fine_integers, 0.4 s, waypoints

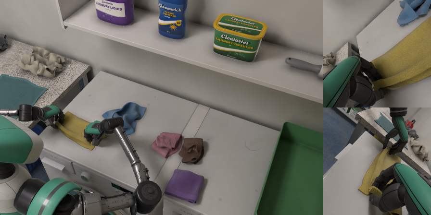R 474 -42 868, 1 10 -99, 6 99 10, 15, tips 15 32 124, 21 61 125, 4 63 125, -12 57 122, -27 59 109. L 492 170 869, 10 -1 -99, -99 7 -10, 19, tips 15 -29 124, 21 -63 125, 4 -64 125, -12 -59 122, -27 -61 109. Base. Camera -224 -719 2066, 62 30 -72, 44 -90 0
47397,-4218,86827,961,31285,1621,1492,1535,3201,12398,2088,6073,12480,396,6314,12499,-1248,5742,12188,-2723,5905,10937,49157,17015,86862,-20894,22492,-1190,1914,1528,-2928,12385,2086,-6317,12474,421,-6366,12538,-1235,-5883,12151,-2700,-6075,10915,0,0,0

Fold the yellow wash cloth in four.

47457,-4273,86928,968,31306,1580,0,1947,6816,10656,1994,4100,11649,490,5061,11992,-1245,5711,12177,-2722,5800,10937,49177,17017,86924,-20913,22505,-1158,0,1950,-6598,10762,1994,-4301,11753,423,-5175,12138,-1235,-5783,12151,-2800,-5974,10915,0,-22,-1
